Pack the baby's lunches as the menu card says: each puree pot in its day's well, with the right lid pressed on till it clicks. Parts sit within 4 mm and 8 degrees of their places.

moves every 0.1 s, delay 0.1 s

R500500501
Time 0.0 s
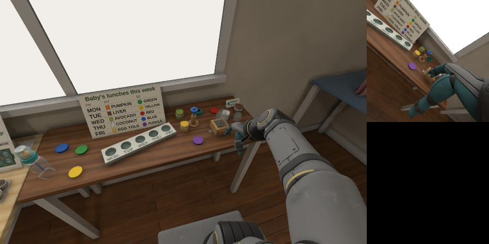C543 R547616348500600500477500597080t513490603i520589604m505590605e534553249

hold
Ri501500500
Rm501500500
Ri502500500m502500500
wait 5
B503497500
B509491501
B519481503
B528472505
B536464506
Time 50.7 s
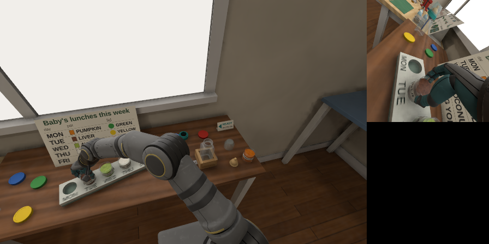C543 R398660337500600500401500517044t514511605i520567606m505567605e491581308

hold
hold
R501500501t500516498i499492499m500491498
Rt500506500i500497500m500497500
Rt500499500i500501500m500501500
Rt500499500i500502500
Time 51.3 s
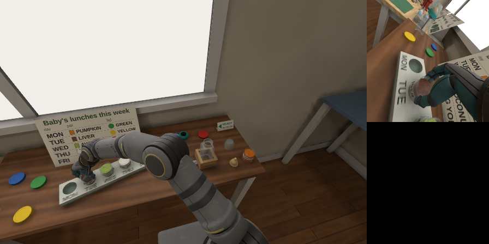C543 R398661337500600500401500517047t514508605i520568606m505569606e490582308

R501500500t500499500i500502500m500502500
Rt500498500i500502500m500502500
Rt500496500i500505500m500505500
Rt500497500i500504500m500504500
R502497500t499498500i500503500
R505487500t499494500i500507500m500507500
R511476499501500500500t499494500i500507500
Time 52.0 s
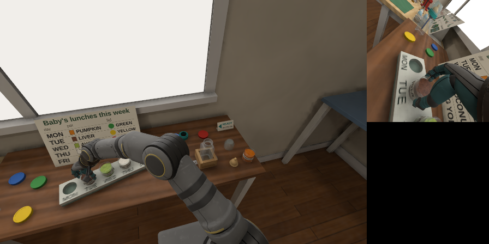C543 R398661337500600500401500517056t513505605i520574606m505574606e490582308

R523465498
R534459497
R543458497
R549460497499501499500
R553464498499502499500
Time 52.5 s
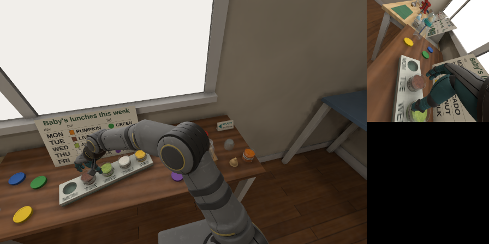C543 R410646336499600501402499517068t512499605i520580606m505580606e501570305

R556468498
R558473499500502500500
R560479501500503500500
R562487503499504499500
R563496504499503499500
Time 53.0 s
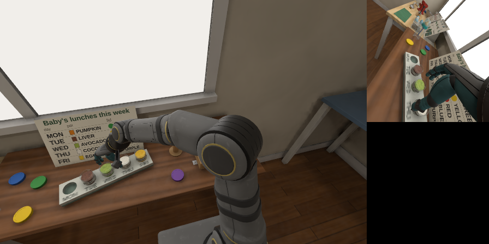C543 R434633336499600501402499521068t512499605i520580606m505580606e519556295

R562505506499503499500
R561513507
R559521509499502499500
R557527510500502500500
R555531510
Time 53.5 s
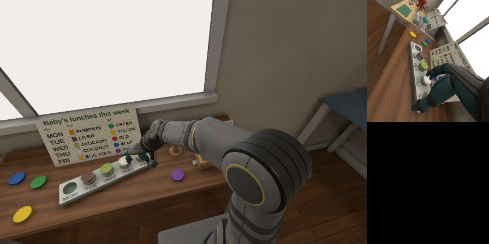C544 R460637334500600500403500526068t512499605i520580606m505580606e527550277

R553534510500501500500
R550537510499501499500
R548540510
R544541510500501499500
R539539509
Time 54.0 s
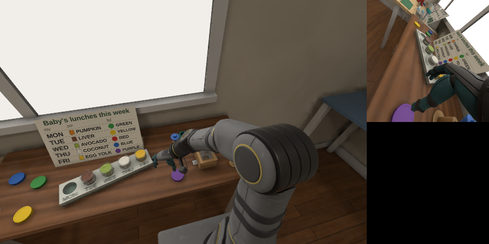C544 R483652338500600500404500527068t512499605i520580606m505580606e532551282

R529533507
R519525504
R509514502
R504507501
Re497500501
